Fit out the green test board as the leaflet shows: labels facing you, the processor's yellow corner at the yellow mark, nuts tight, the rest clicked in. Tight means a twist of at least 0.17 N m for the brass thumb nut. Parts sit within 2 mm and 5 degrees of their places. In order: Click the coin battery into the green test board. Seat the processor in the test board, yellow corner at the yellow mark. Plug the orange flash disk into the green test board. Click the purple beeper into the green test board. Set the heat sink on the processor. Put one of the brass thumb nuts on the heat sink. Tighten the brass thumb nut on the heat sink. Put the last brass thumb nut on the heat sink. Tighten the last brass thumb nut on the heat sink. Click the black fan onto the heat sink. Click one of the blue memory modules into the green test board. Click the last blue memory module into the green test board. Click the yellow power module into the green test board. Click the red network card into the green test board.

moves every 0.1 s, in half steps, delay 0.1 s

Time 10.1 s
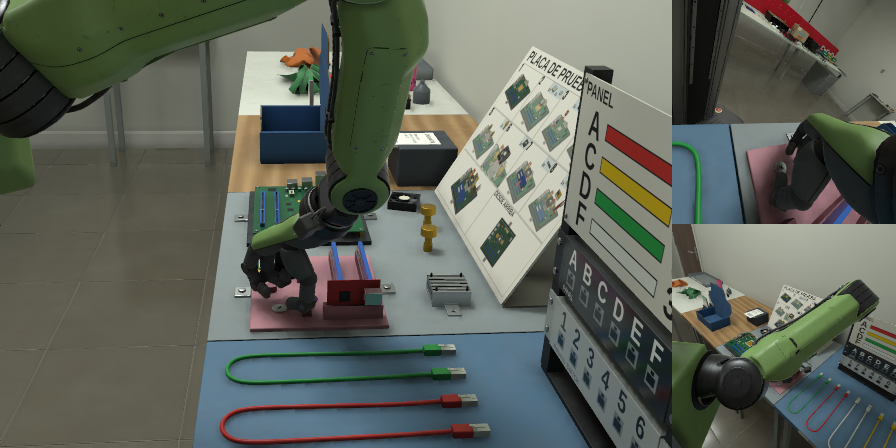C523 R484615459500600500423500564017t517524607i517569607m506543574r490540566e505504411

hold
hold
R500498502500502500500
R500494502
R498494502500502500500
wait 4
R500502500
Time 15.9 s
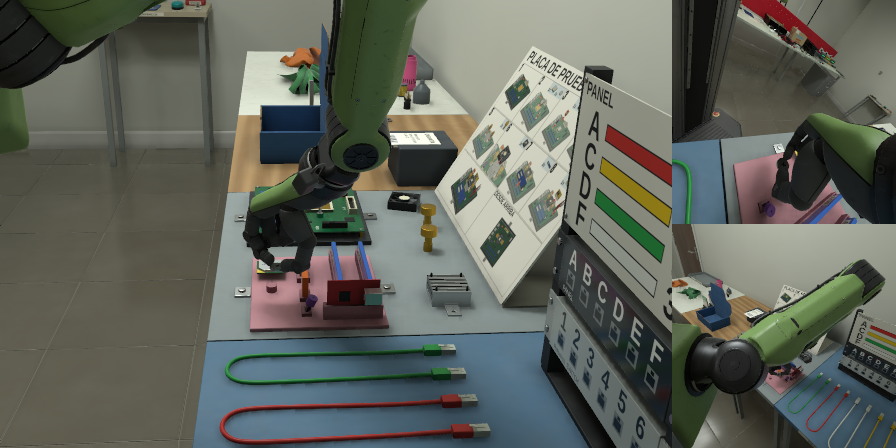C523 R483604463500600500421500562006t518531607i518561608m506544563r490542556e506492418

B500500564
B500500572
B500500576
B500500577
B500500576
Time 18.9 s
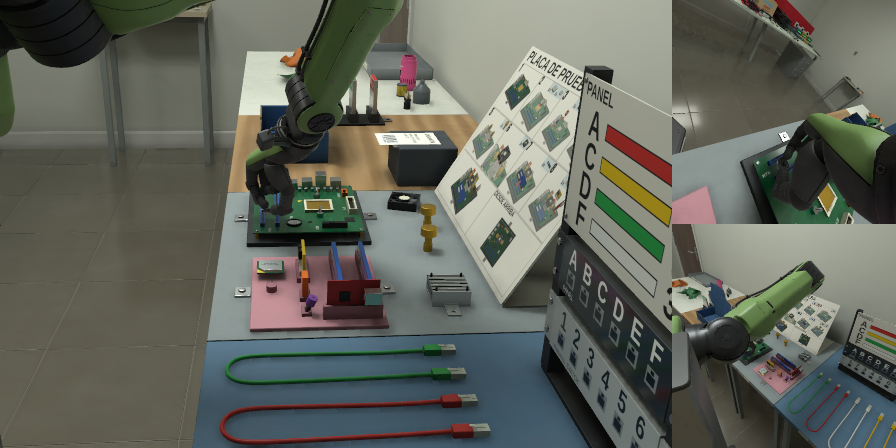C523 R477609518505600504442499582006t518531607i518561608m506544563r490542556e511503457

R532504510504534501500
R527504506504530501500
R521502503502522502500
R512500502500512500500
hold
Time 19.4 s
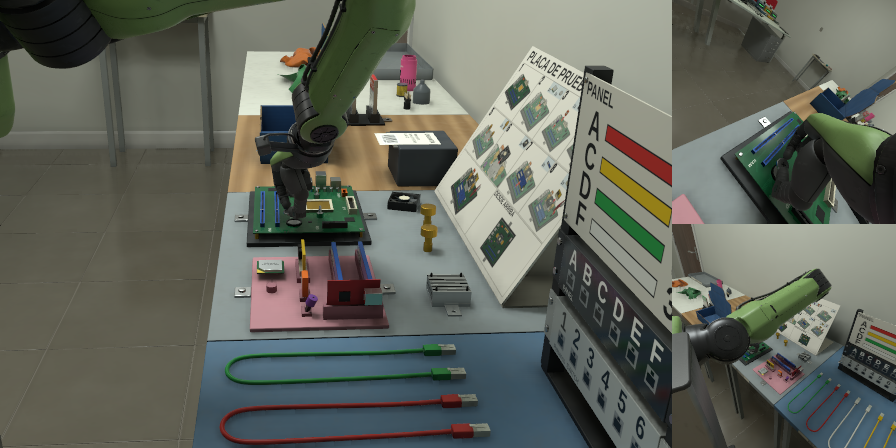C523 R484609520505600506464496593006t518531607i518561608m506544563r490542556e512507453

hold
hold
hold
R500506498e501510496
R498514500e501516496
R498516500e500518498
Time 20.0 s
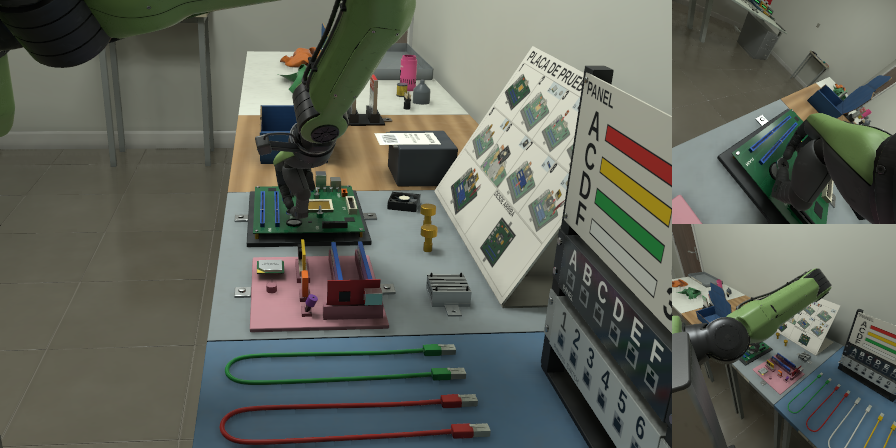C523 R485610520506600506465497593006t518531607i518561608m506544563r490542556e512508452

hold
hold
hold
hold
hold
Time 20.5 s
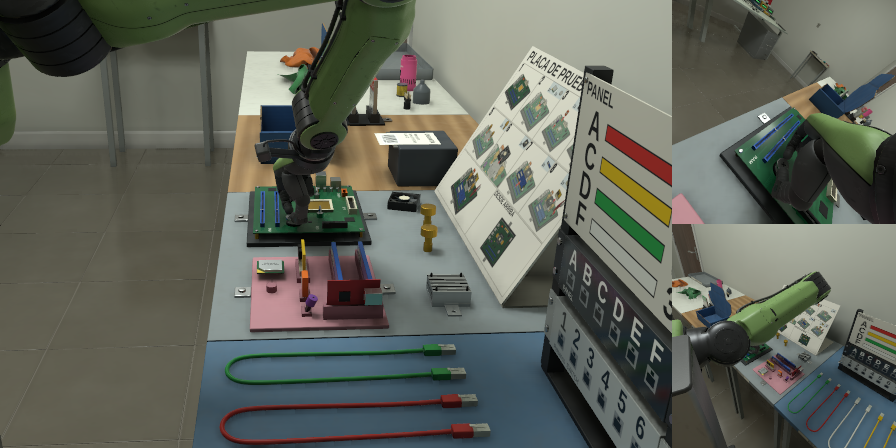C523 R484612520505600506465496593006t518531607i518561608m506544563r490542556e512509453

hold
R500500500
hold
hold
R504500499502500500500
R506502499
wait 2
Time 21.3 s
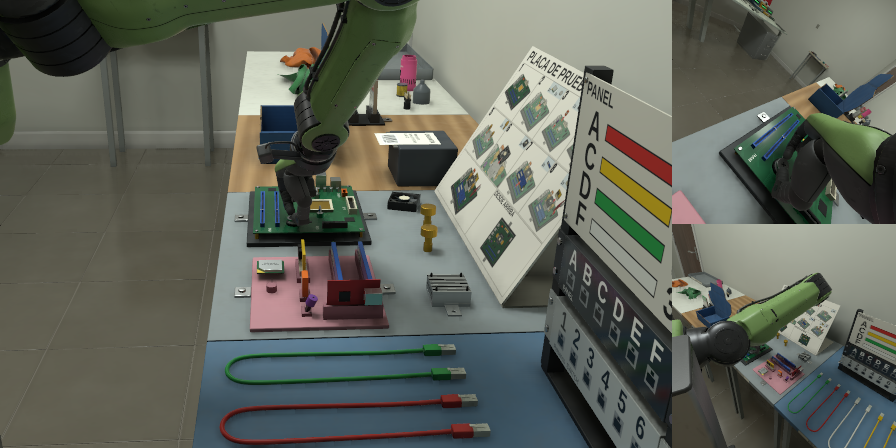C523 R485612520506600507465496593006t518531607i518561608m506544563r490542556e512510452

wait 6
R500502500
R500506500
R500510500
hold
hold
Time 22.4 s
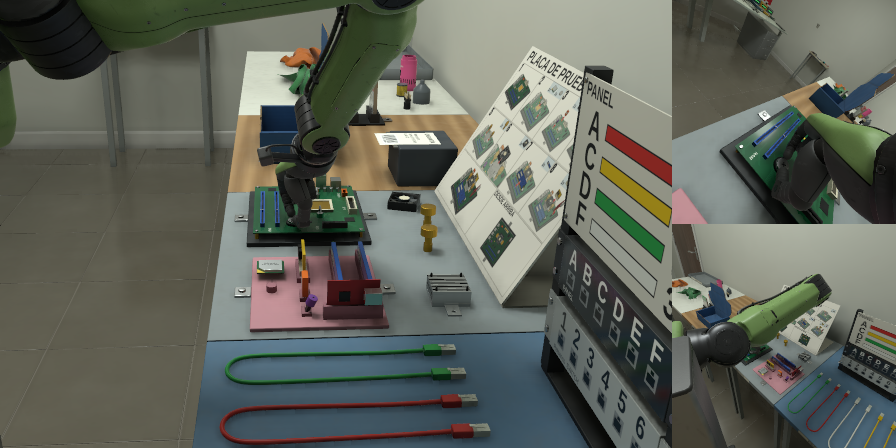C523 R485613520506600507465496593006t518531607i518561608m506544563r490542556e512511452

hold
Rt499502499i501495498r500501500
Rt500501499i500498499r500501500
Rt500499500i500501500r500499500
Rt500498500i500502500r500499500
Rt500496501i500504500
Rt499494501i499506500
Rt499493500i498508500m500499505r500499504
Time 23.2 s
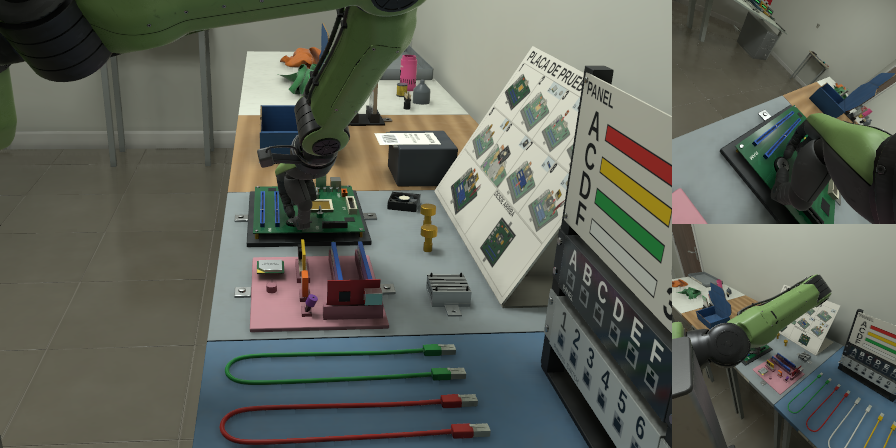C523 R485614520506600506465496593011t518529606i518564608m506544563r490542556e512511452

Rt499493500i499505500m500499507r500498506
Rt500498500m500499507r500498508
Rt500501500m500500506
Ri500499500m500500504r500500504
hold
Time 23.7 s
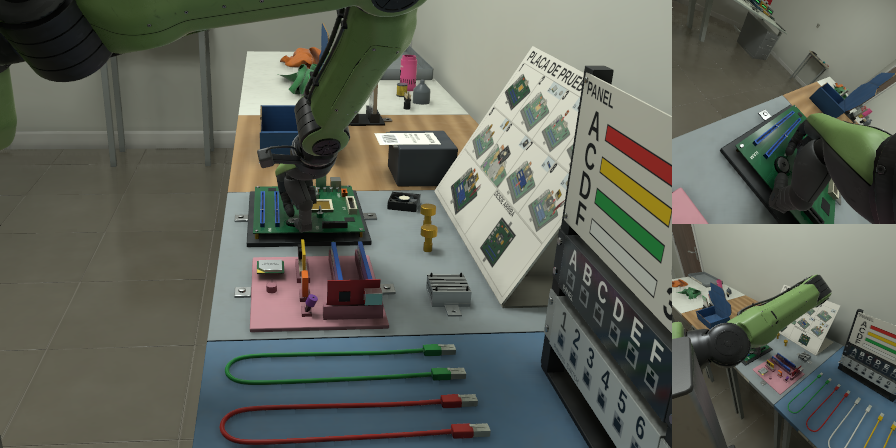C523 R485614520506600506465496593017t517524607i517569608m506543572r490540564e512511452

Rt500501500m500500502
Rr500500501
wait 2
R500492500e500494500
R500480500e500480500
R500464500e500466500
R498452500e500456500
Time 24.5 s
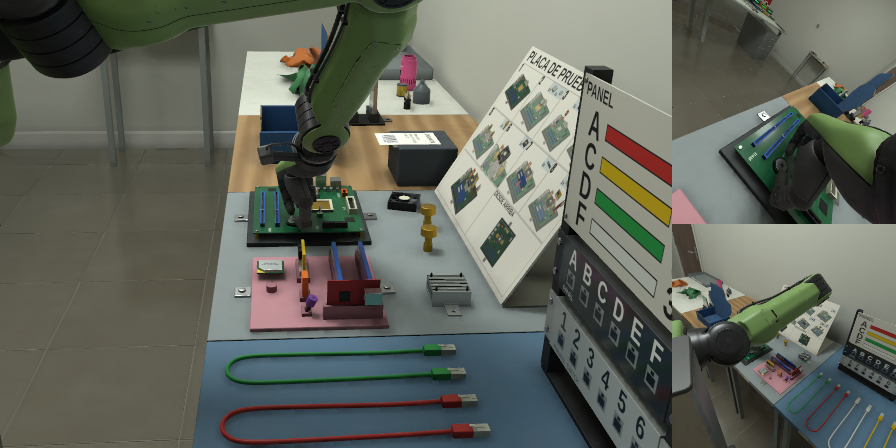C523 R485611520506600507465496593015t517525607i517568608m506543574r490540566e512507452

R500442498e500450500
R500440498e500450500
R501442496e500452500
R501448496e500454500
R501450494e500454500
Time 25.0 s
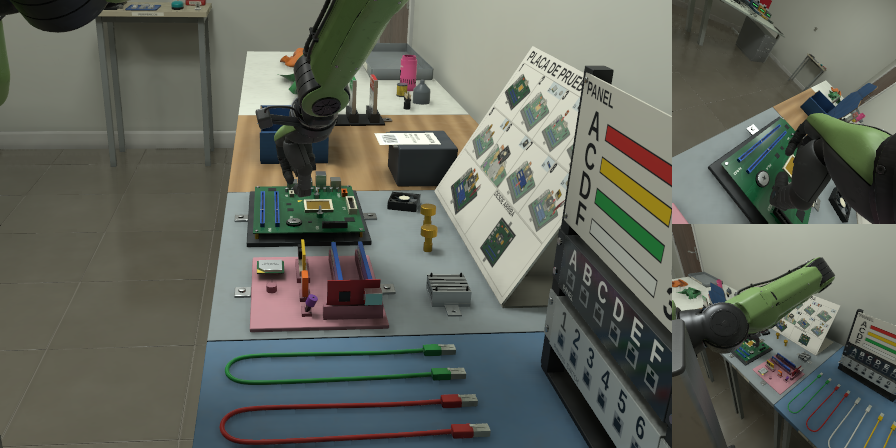C523 R485598521506600507465495593015t517525607i517568608m506543574r490540566e512494452

R501446494e500454500
R501446496e500454500
R501446496e500454500
R501452494e500456500
R501462494e502460498
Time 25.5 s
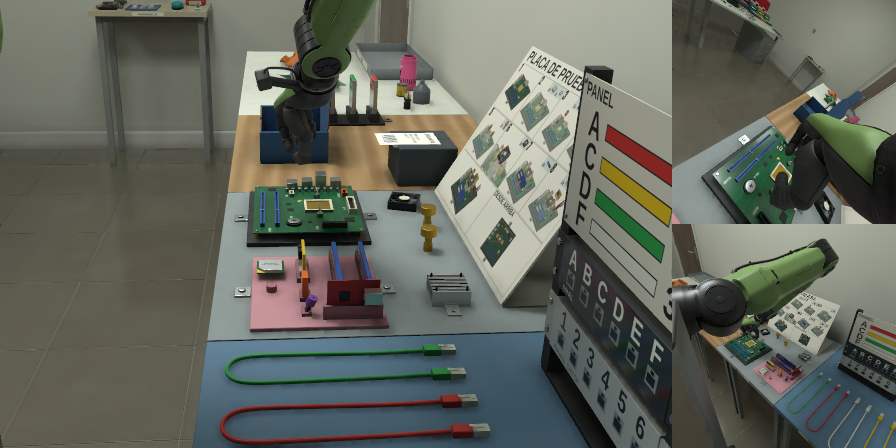C523 R485585521505600507465495593015t517525607i517568608m506543574r490540566e512482452

R501478496
hold
hold
R500500502
hold
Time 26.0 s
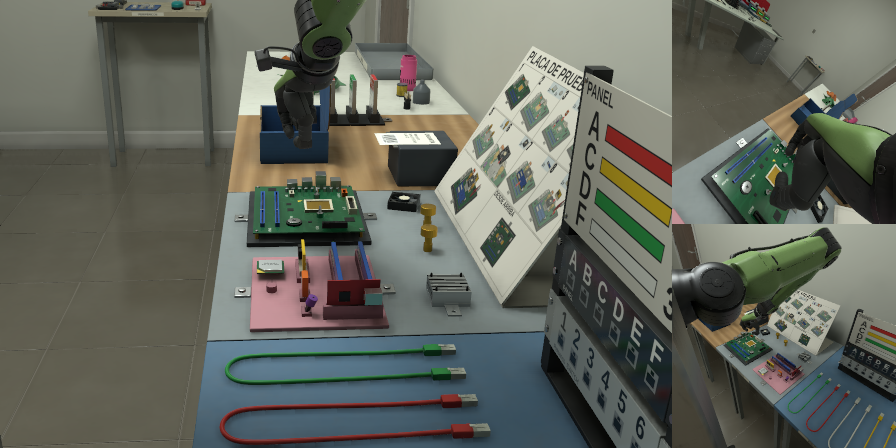C523 R485582520506600506465496593015t517525607i517568608m506543574r490540566e512479452

Rt500499500i500501500
R500510488500502500500t499492500i499508500
R500530470500506502500
R499550448501512504500
R497564430499516506500
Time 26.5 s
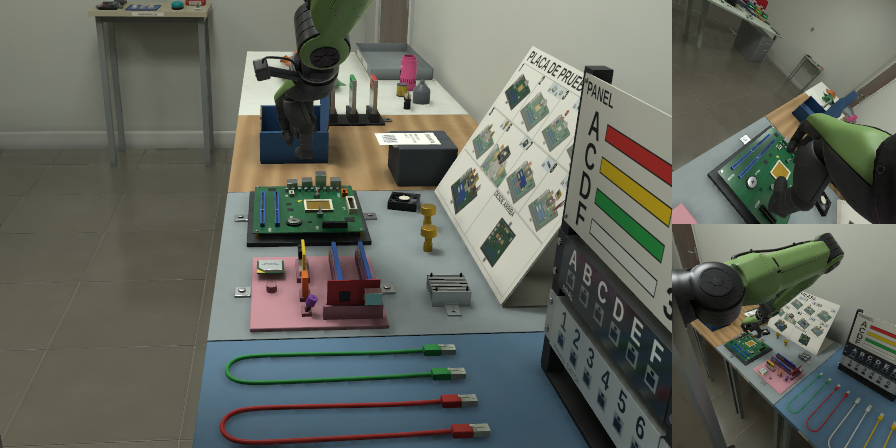C523 R485587515505600506469495595026t516518607i516576608m506543574r490540566e514486445

R493570418497518506500
R487568415497518504500
R481564416497518504500
R479562414494518503500
R480554422492516503500
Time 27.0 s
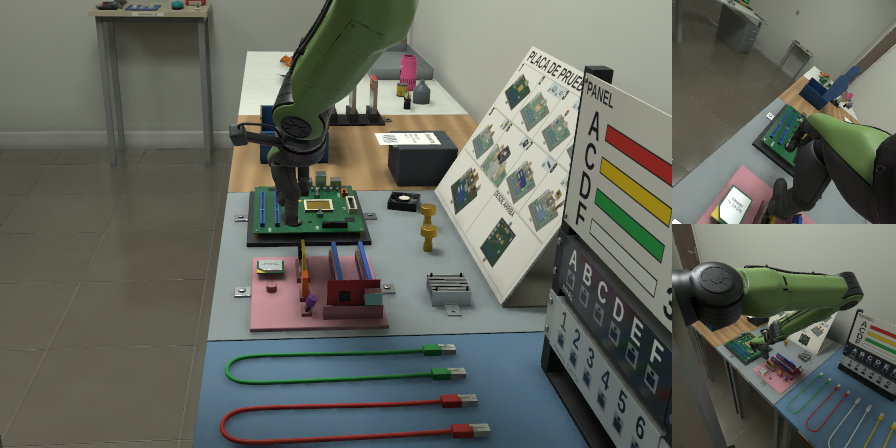C523 R482604493501600503485497599027t516518607i516576608m506543574r490540566e509506420

R479540436494512503500
R485524460496508501500
hold
R500500498498500500500
hold
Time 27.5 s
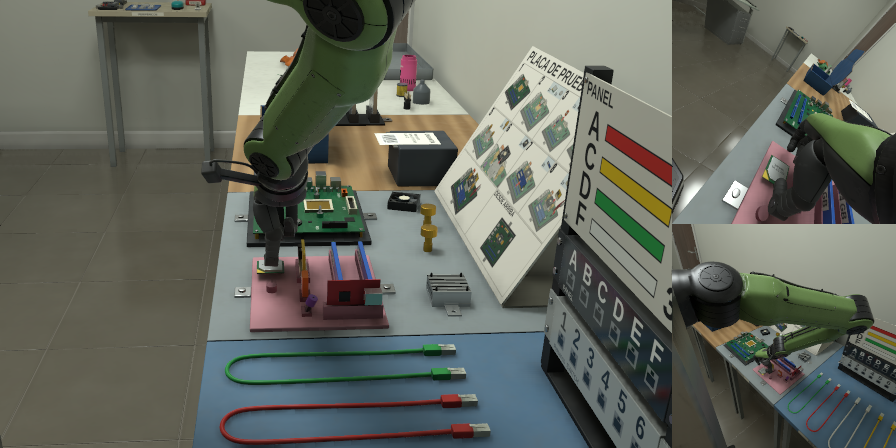C523 R479610484500600500491500600027t516518607i516576608m506543574r490540566e505512411

R500500500
hold
hold
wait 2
R500502500
R502502498500498500500
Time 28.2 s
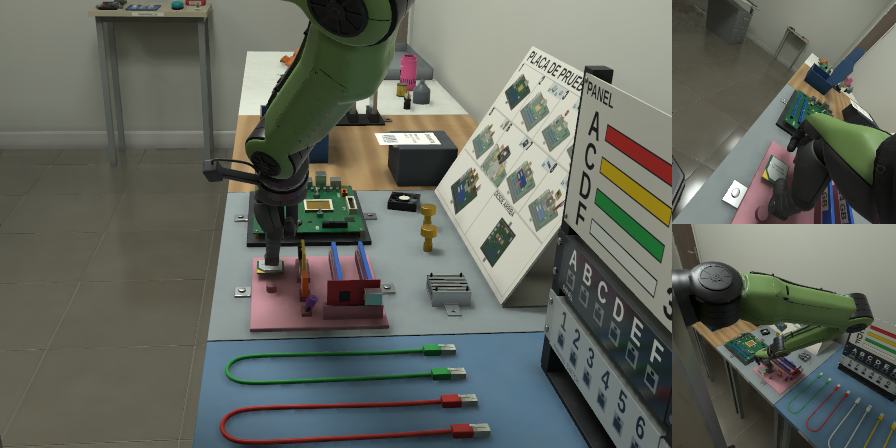C523 R479610484500600500491500600027t516518607i516576608m506543574r490540566e505512411

hold
hold
hold
hold
R500502500
R500504500
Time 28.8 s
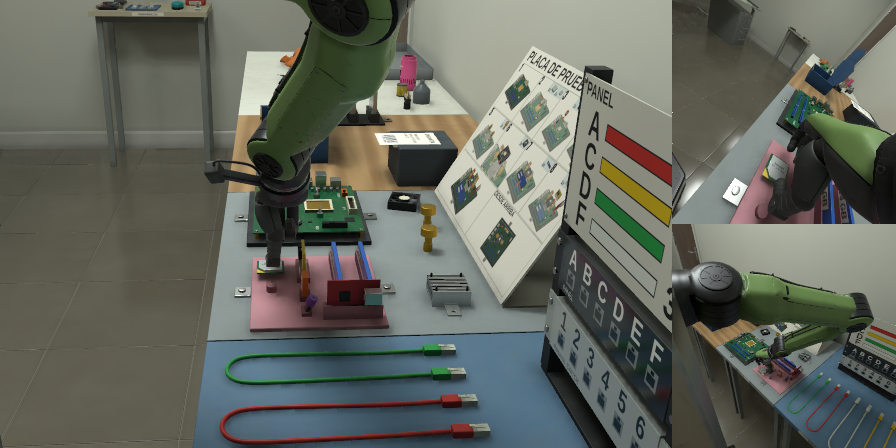C523 R479611483500600500490500599027t516518607i516576608m506543574r490540566e505512411

R500506500
R498506500
R498508500
R500508500
R500510500
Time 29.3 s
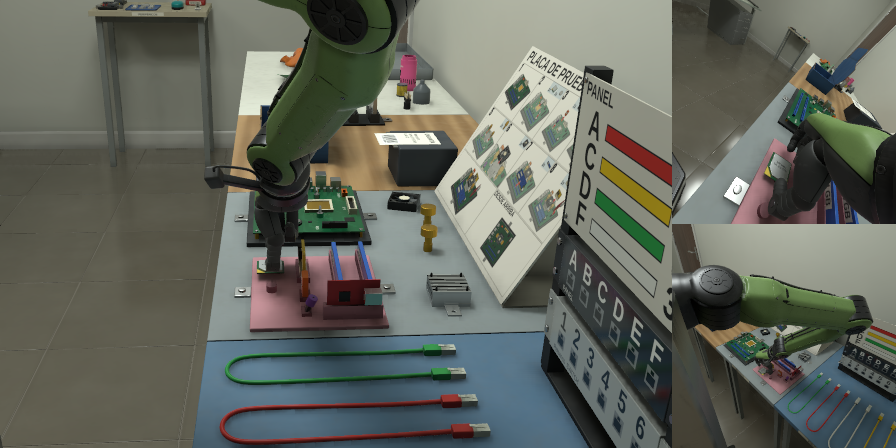C523 R479612483500600500490500599027t516518607i516576608m506543574r490540566e505514411

R500510500
R500510500
R500508500
R500506500
R498504500
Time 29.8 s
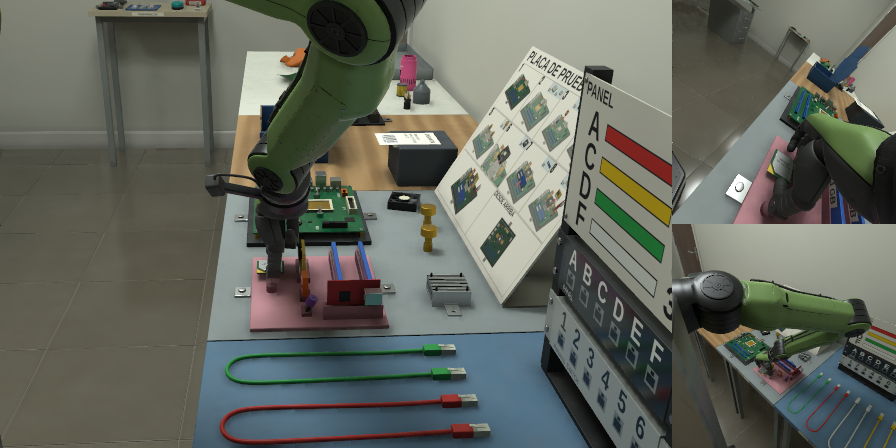C523 R479615483500600500490500599027t516517607i516576608m506543574r490540566e505516411

R498504500
hold
hold
R500500500
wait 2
Rt501505500i501495500
hold
Ri501495500
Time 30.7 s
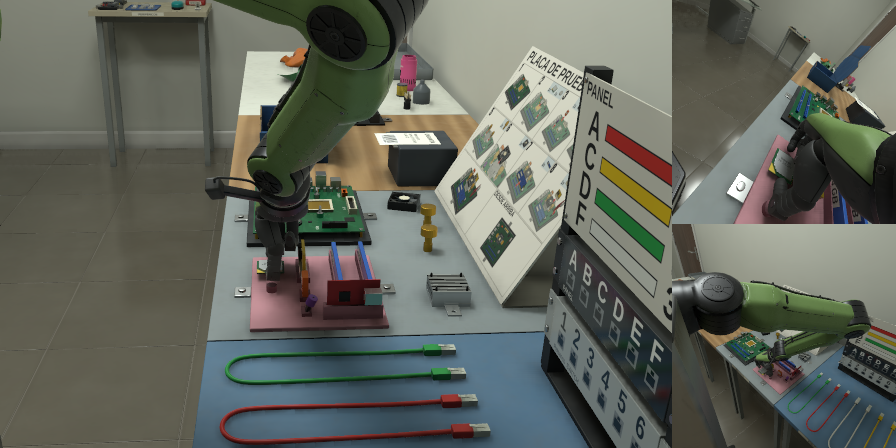C523 R479615483500600500490500599024t516519607i517574608m506543574r490540566e505517411

Rt500502500i500495500
Rt500501500i500495500
Rt500501500i500495500
Rt500500499i501497499m500500499
Rt500503499i501496498m500500497r500500497
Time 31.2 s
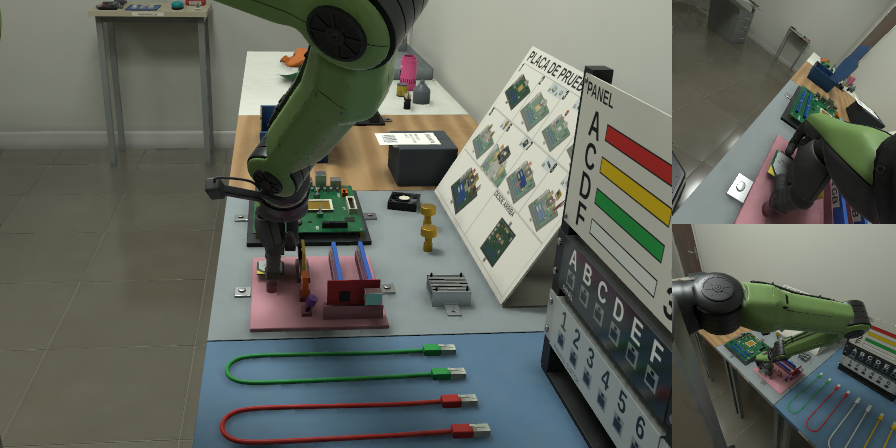C523 R479615483500600500490500599018t517522607i517568608m506543574r490540566e505517411

hold
Rt500504499i500496499m500500497r500500497
Rt500504499i500495499m500500497r500500497
Rm500500497r500500497
Rm500500497
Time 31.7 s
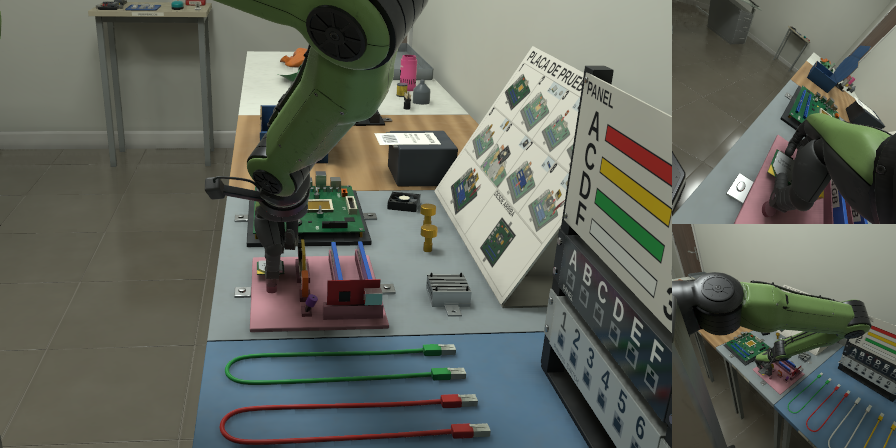C523 R479615483500600500490500599016t517524607i517567608m506543570r490540562e505517411

R500498500m500500497r500501497
R500486500e500486500
R500470500i501494498m500500497r500501497e500470500
R500452500e503454506
R500442500e508444511
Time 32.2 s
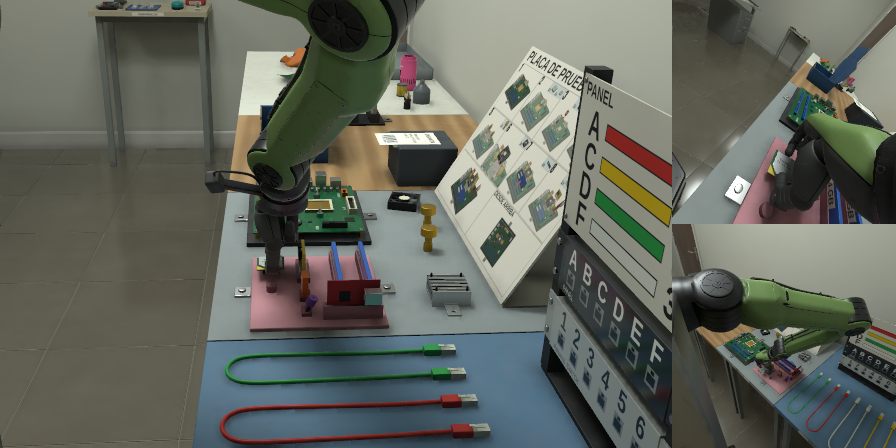C523 R479611483500600500490500599016t517524607i517567608m506543566r490541558e505511411

R500442498m500501498r500501499e506444511
R502446498e503450506
R501448496e500452502
R501450496m500501499r500501499e497456496
R501460496e492466485
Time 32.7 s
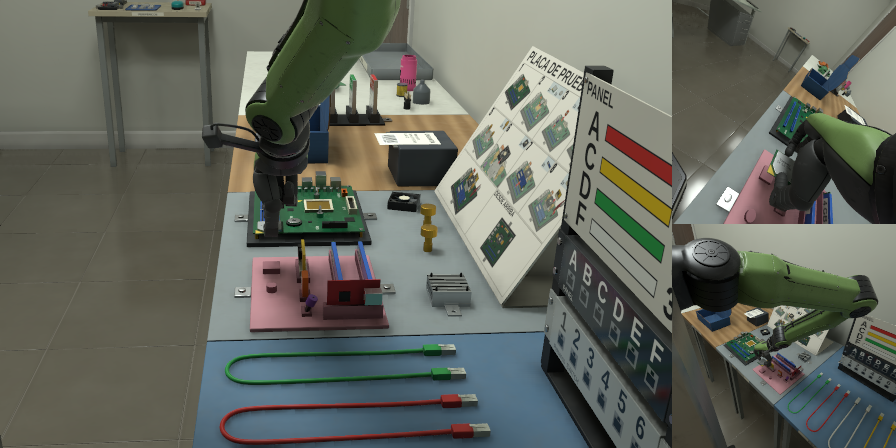C523 R479598484500600499490501599016t517524607i517567608m506544563r490542557e506498412

R502478498
hold
hold
hold
hold
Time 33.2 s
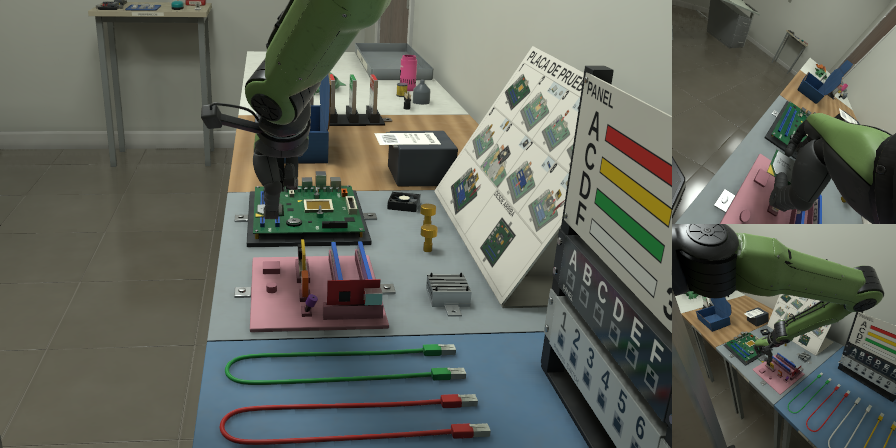C523 R479594483500600500490500599016t517524607i517567608m506545563r490543556e505495411

B500500501
B500500508
B500500522
B500500540
B500500556
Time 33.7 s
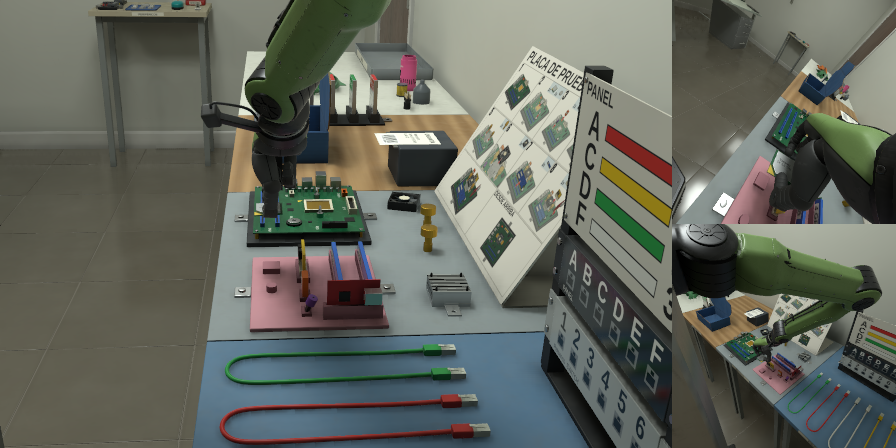C523 R477594487500600500486500599016t517524607i517567608m506545563r490543556e506495418

B500500567
R498498502 B500500571
B500500568
B500500559
B500500546
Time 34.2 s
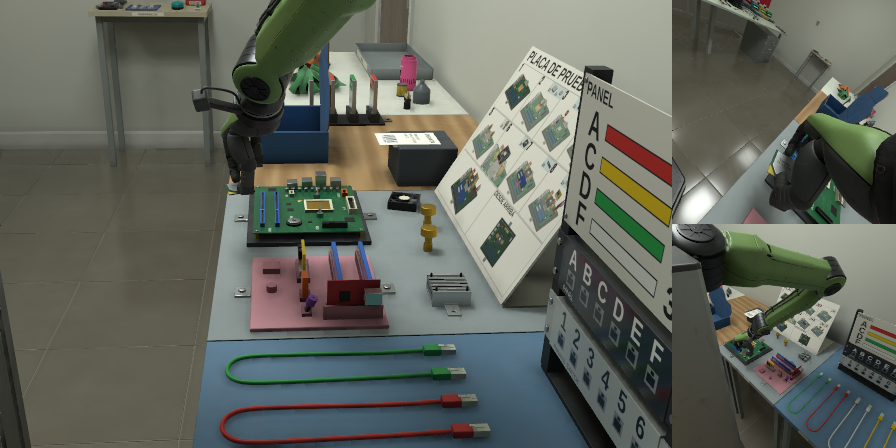C523 R463594508500600500463500593016t517524607i517567608m506545563r490543556e508495447

R500500498 B500500529
B501500511
B505500501
R502500498 B512500498
B520500499
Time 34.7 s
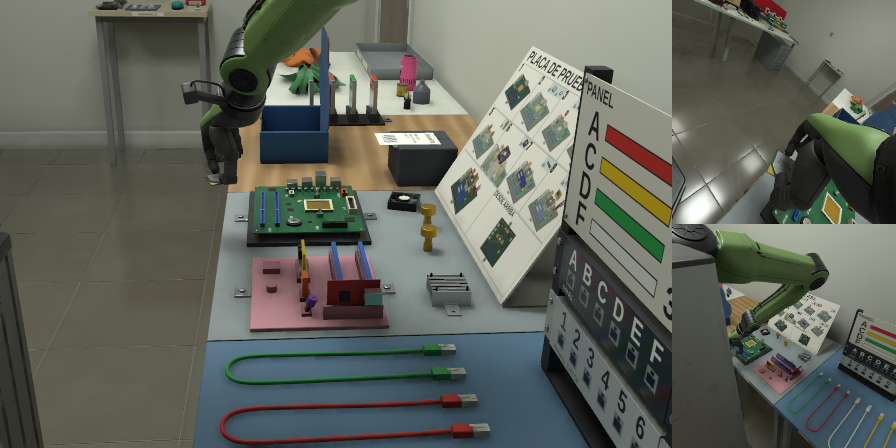C523 R458594514500600500457500590016t517524607i517567608m506545563r490543556e507495456

B528500499
B535500500
B542500500
B549500500
Rt498503498 B555500500
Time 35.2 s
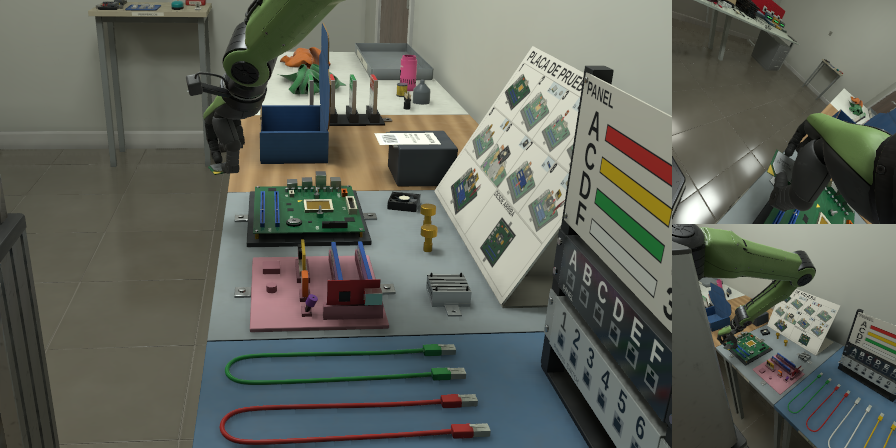C523 R457594530500600500457500590016t517524607i517567608m506545563r490543556e505495474

B560500500
B564500500
B568500500
B571500500
B574500500
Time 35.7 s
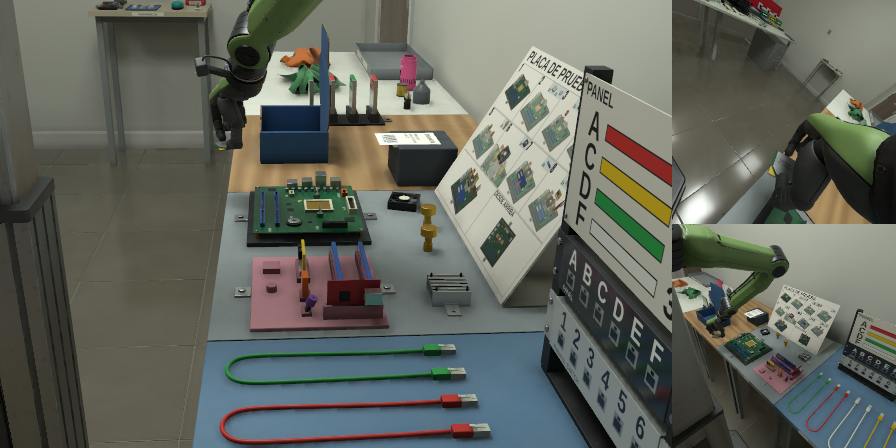C523 R453594563500600500457500590016t516525607i517567608m506545563r490543556e502495507

B576500500
B576500500
B576500500
B576500500
B574500500
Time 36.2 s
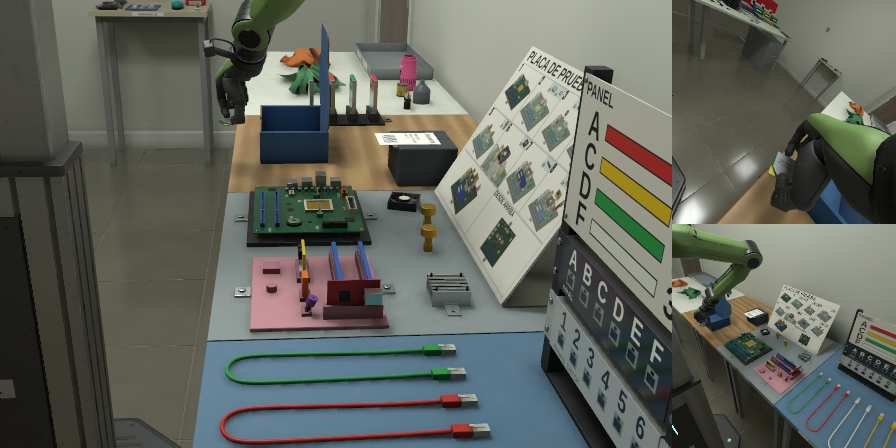C523 R450594602500600500457500590016t516525607i517567608m506545563r490543556e498495546

B571500500
B568500500
B563500500
B559500500
B553500500
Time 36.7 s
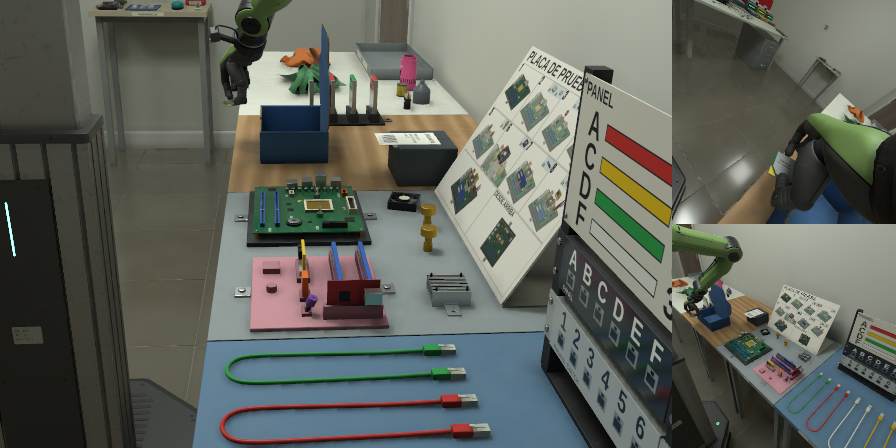C523 R446594637500600499457501590016t516525607i517567608m506545563r490543556e495495580

B548500500
B541500500
B534500500
B526500500
B519500500
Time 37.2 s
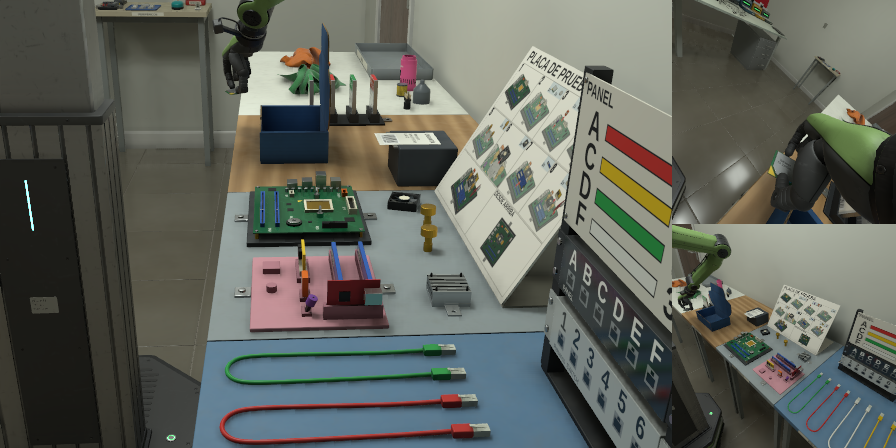C523 R444594659500600499457501590016t516525607i517567608m506545563r490543556e493495600

B511500500
B504500498
B500500494
B499500485
Rt501503498 B500500476
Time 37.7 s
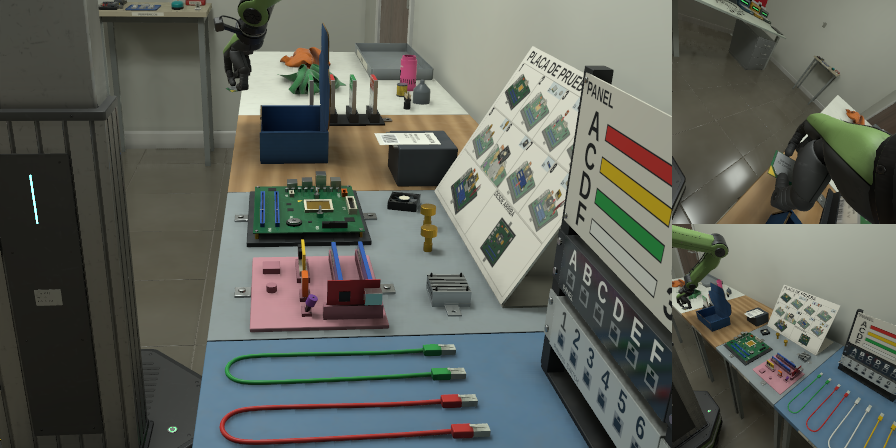C523 R445594661500600500458500591016t516525607i517567608m506545563r490543556e493495601

R500500500 B500500467
B500500459
B500500451
B500500444
R500500498 B500500437
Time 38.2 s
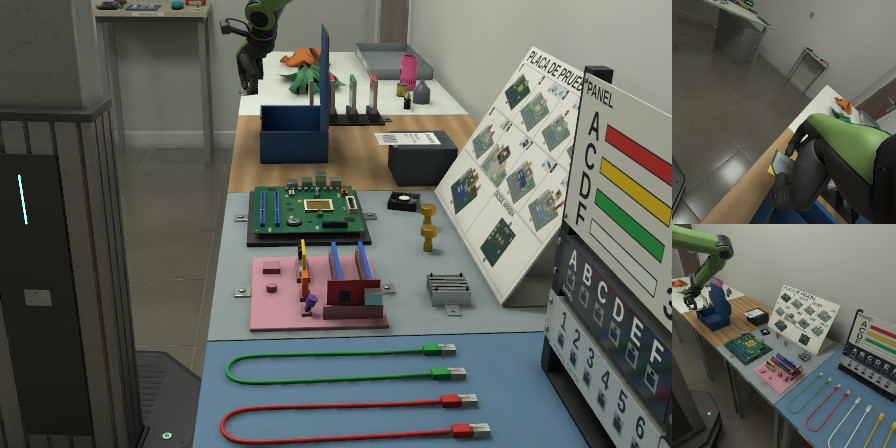C523 R454594650500600500471500596016t517525607i517567608m506545563r490543556e494495582

B500500431
R500500500500502500500 B500500425
B500500421
B500500418
B500500415
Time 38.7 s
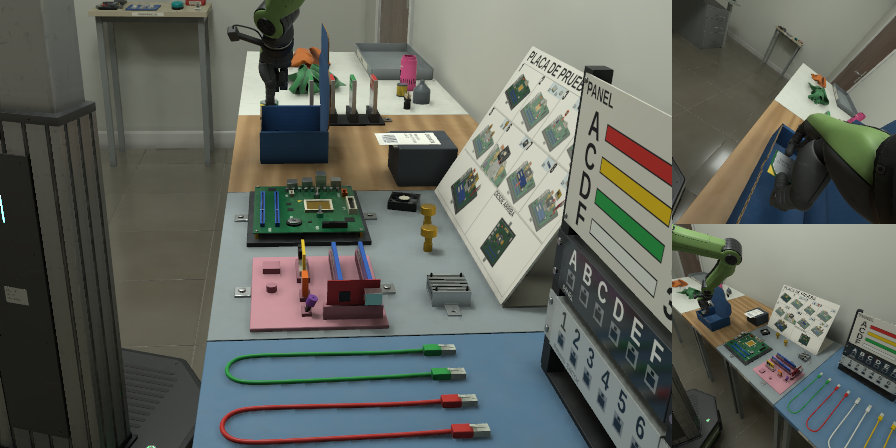C523 R468594626500600500497500600016t517525607i517567608m506545563r490543556e487496549

B500500413
B500500412
B500500412
B500500414
B500500416
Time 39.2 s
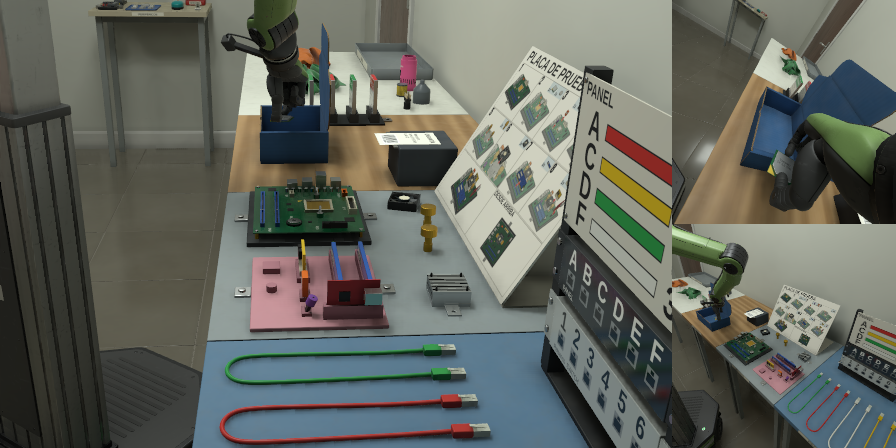C523 R475594594500600500528500596016t517525607i517567608m506545563r490543556e470496514

B500500418
B500500422
B500500426
B500500432
B500500438
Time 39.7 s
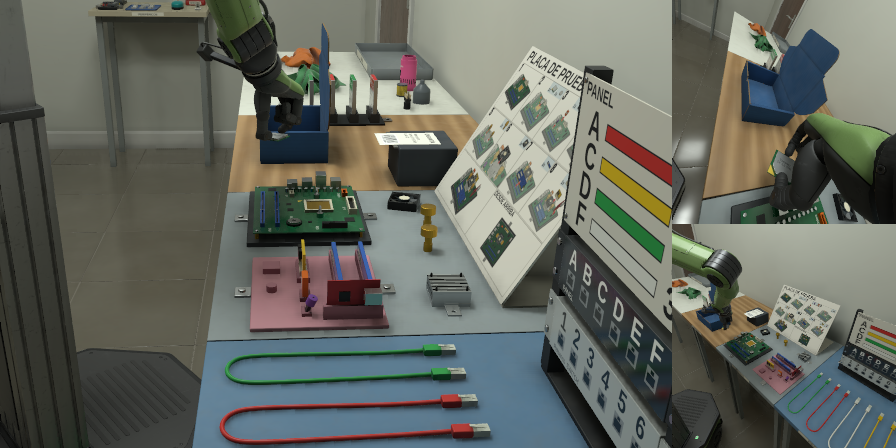C523 R472594565500600500554500584016t517525607i517567608m506545563r490543556e446496490

B500500445
B500500453
B500500461
B500500469
B500500477
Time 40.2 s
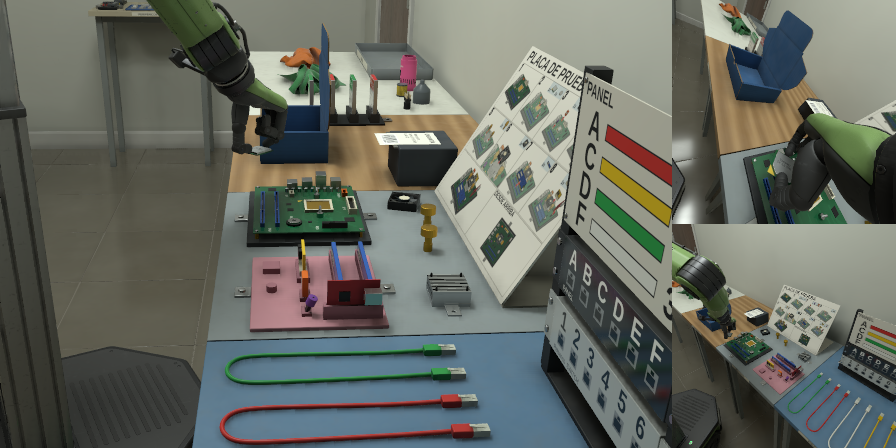C523 R467594547500600500567500574016t517525607i517567608m506545563r490543556e429496479

B500500487
R500498502500498500500t498503498
hold
hold
hold
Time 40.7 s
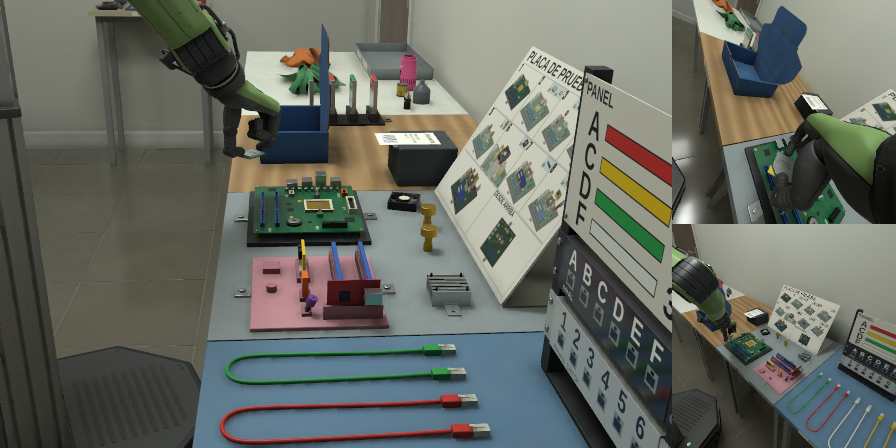C523 R465594544500600500569500572016t516525607i517567608m506545563r490543556e427495477

hold
R509498495498508502500
R523494489497518506500
R536490485497528508500
R544486484497534508500
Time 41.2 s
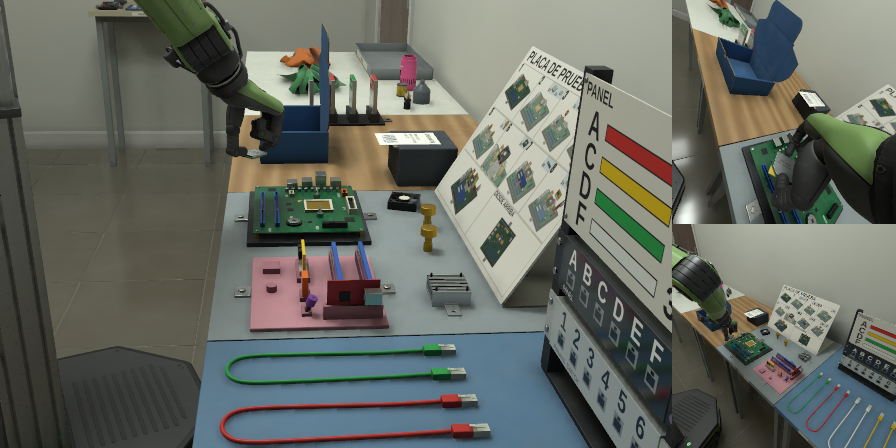C523 R468593542497600499575503566016t515525607i517567608m506545563r490543556e432492478

R550484483497538506500
R552480485496538503500
R555478487498538500500
R555476489500538498500
R557472490501538496500
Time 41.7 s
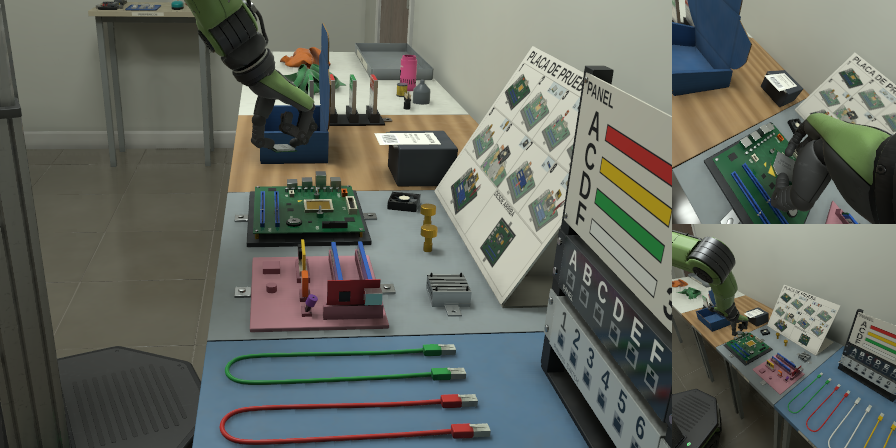C523 R481589538493600499592507538016t515525607i517567608m506545563r490543556e445483483

R556470495503538494500
R548472496503532494500
R536478497503524494500
R520488499
hold
